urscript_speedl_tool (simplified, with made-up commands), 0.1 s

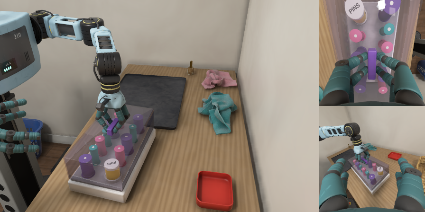R -317 359 495, 78 26 57, 54 17 -82, 112, tips 19 -66 131, 19 66 131, -19 66 131, -19 -66 131. L -159 522 705, -3 100 -8, -96 0 27, 11, tips 19 14 129, 19 -13 130, -19 -14 130, -19 14 130. Base. Camera 682, 0 53 85, 100 1 0

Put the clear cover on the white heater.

right: speedl(in_tool([0.000, 0.000, 0.000, 0.00, 0.00, 0.00]), a=5)
right: rq_move(0)
right: set_thumb([0.000, 0.000, 0.000])
right: set_index([0.000, 0.000, 0.000])
right: set_middle([0.000, 0.000, 0.000])
right: set_ring([0.000, 0.000, 0.000])
left: speedl(in_tool([0.001, -0.003, 0.025, 0.00, 0.00, 0.00]), a=5)
left: rq_move(255)
left: set_thumb([0.000, 0.000, 0.000])
left: set_index([0.000, 0.000, 0.000])
left: set_middle([0.000, 0.000, 0.000])
left: set_ring([0.000, 0.000, 0.000])
set_base([0.000, 0.000, 0.00])
